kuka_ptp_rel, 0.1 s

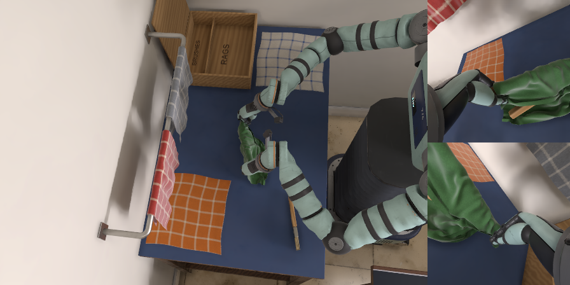R joints 59 27 -48 85 54 -87 74, 588 -51 65, -1 0 -100, 98 17 -1, 0, tips 10 38 105, 18 35 103, 5 48 108. L joints 53 35 -39 97 71 -113 119, 556 131 91, -10 -27 -96, -87 -45 22, 0, tips 13 -33 106, 18 -43 106, 4 -39 106. Torso joints 236. Base. Camera 519 560 1364, 13 -37 -92, -99 -12 -9

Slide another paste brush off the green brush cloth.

L: PTP_REL {A1 0.06, A2 -0.36, A3 -0.03, A4 -1.79, A5 -0.11, A6 1.11, A7 -1.42}
